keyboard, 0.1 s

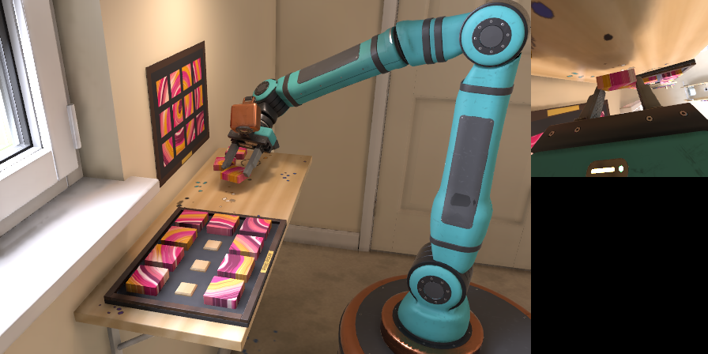R -70 480 1077, -39 60 -70, 87 0 -49, 54. Camera 1372, 0 42 91, 100 0 0

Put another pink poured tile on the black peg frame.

> a2 r4 s16 e4 x10
